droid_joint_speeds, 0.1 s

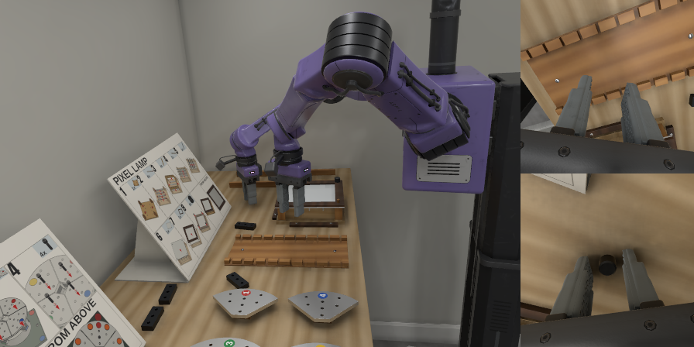R joints 99 4 49 55 -35 -75 -159, 612 -68 18, 0 0 -100, 64 -77 0, 34. L joints 150 48 27 132 -48 -70 -34, 381 220 129, 0 0 -100, 94 -34 0, 34. Torso joints 777. Base. Camera 123 1061 531, 35 -88 -33, -94 -34 -8

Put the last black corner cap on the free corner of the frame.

[-0.01, -0.01, 0.00, -0.02, 0.01, -0.01, -0.01, 0.64, -0.01, 0.00, 0.00, -0.01, 0.00, 0.00, -0.01, 0.64, 0.000, 0.000, 0.000, 0.00]
